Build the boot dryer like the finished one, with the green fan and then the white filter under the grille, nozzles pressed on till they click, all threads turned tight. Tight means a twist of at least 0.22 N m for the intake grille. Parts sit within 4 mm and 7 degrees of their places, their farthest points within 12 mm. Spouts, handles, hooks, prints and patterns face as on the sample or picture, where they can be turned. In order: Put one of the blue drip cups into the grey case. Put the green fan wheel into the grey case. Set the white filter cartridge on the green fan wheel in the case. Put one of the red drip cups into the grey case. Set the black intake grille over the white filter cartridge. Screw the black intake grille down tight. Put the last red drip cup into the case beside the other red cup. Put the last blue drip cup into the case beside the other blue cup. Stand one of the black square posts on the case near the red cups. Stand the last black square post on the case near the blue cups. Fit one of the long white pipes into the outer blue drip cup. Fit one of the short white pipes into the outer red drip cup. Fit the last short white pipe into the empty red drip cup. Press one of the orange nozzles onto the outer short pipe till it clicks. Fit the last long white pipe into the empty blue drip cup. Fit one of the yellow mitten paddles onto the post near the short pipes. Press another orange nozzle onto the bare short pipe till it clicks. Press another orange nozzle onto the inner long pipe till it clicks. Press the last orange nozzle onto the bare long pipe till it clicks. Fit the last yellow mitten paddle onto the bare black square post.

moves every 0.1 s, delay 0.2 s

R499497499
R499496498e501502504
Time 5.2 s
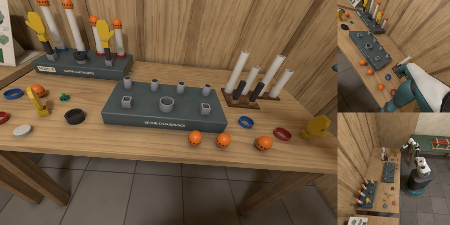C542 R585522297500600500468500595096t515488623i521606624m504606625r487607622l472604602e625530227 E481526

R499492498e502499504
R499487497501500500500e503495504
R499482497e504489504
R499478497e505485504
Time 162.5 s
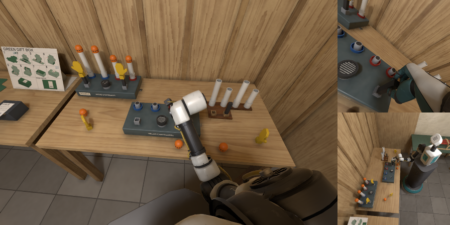C549 R525640370505600505510494599005t517533624i518561625m506545563r490543556l478542551e541634277 E475548

R499517499
R499516499
R499512499
hold
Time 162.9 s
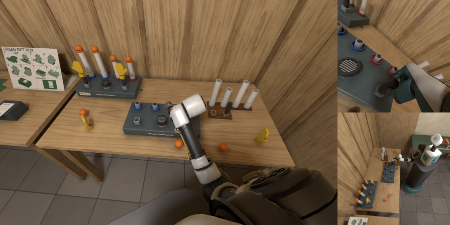C548 R525645370505600505510494599005t517533624i518561625m506545563r490543556l478542551e541634275 E475548

hold
Rt506526489i503474488
hold
R499506499t503514496i501486495
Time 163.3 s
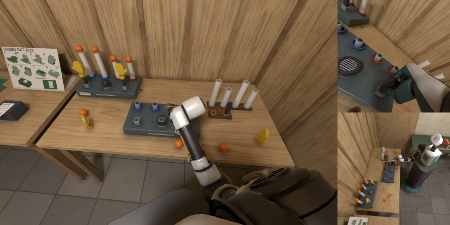C548 R525646370505600506510494599005t517533624i518561625m506545563r490543556l478542551e541635275 E475548

R500502499t501500500i502500500
R500500499t501498500i502502500
R500498500t500496500i501503500
R499489500t500490500i501509500m500499503r500499502l500499501
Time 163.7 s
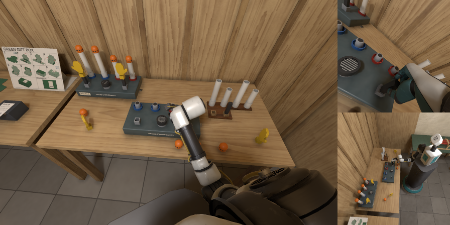C548 R525646370505600505510494599007t517532624i516563625m506545563r490543556l478542551e542634275 E475548

R498476499t499488500i500511500m500499507r500496503l500499503
R499468499t499492500i499507500m500498507r500499505l500499503
R502470500i498502500m500500506r500499504l501498505
R511475505m500500505r500501505l500500503
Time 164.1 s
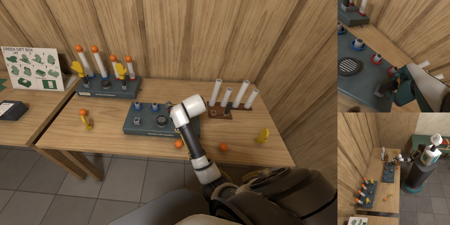C549 R525641370505600505510495599022t516521624i517573625m506544568r490540558l478541553e540634278 E475548

R525481511500500501500t499500500r500499505l500500503
R539487518l500500502
R549495522499500501500r500500502
R553500524499500501500r500500501l501500501
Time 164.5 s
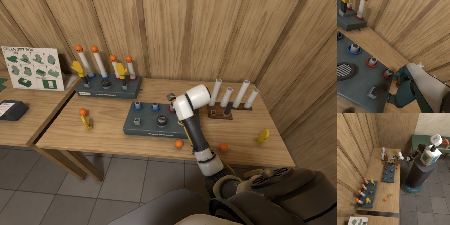C549 R531633373505600505510494599023t515520624i515573625m506543574r490540564l478540557e554629285 E475548

R554503524l501500501
R552506524500501501500
R552508524500501501500
R552509524500500502500l500499501
